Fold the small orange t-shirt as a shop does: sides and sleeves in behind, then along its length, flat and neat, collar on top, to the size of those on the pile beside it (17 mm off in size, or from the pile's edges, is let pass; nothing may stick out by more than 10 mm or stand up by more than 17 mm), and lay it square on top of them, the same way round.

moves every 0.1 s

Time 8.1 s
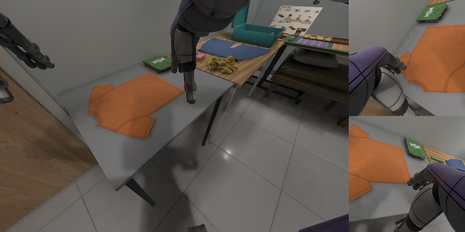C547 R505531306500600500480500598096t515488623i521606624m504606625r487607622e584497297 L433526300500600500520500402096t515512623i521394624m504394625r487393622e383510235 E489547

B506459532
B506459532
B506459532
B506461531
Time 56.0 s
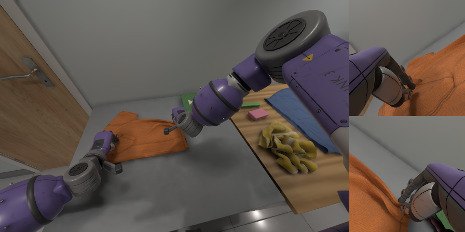C547 R503617350495596527482473595000t516545621i525555625m504554624r487550622e557519311 L433616320491587549517549415000t514458622i523447626m504448625r488449622e387567226 E489547

Lt503478490i498514493m501507496
L500500500t504474487i497516492m501508496
Lt503484492i498509495m500506497
Lt502494498i499503499m500503499
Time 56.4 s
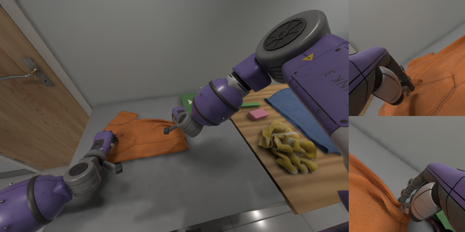C547 R503617350495596527482473595000t516545621i525555625m504554624r487550622e557519311 L433616320491587549517550415000t513451620i522451624m503448625r488449622e387567226 E489547

Lt501503501i501499501m500501500
R501501500 Lt500507502i499496502m501500500
Li500498501
hold
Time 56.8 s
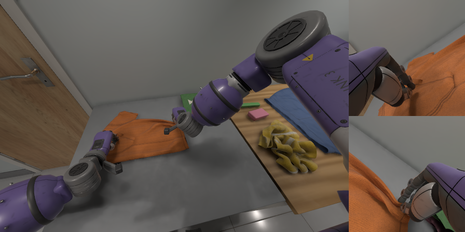C547 R503617350495596527482473595000t516545621i525555625m504554624r487550622e557519311 L433616320491587549517550415000t514457621i523447626m504448625r488449622e387567226 E489547

hold
Li499501499
Lt501489495i498508496m500504498
L500498501t501482492i498511495m500506497
L499495503498500500500t502481491i499511495m500506497
R500500502499500500500 L498490508497500500500t502486494i499509496m500505498r500499500
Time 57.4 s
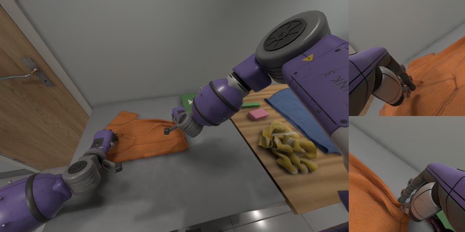C547 R503617350495596527482473595000t516545621i525555625m504554624r487550622e557520311 L433615321491588547517548414000t513452620i524451624m504448625r488449622e387567227 E489547

R500500503498500500500e503502500 L497485512495500499500t500497498i499502499m500501499r500497500
R500500504497500500500e508501499 L497482515494500498500t499511502i498491502m500494500r500492500
R499499505497499500500e508501499 L497480517493500498500t499516503i499488502m500492501
R498498507497500499500e505499499 L497482518493500499500m500493501r500493500
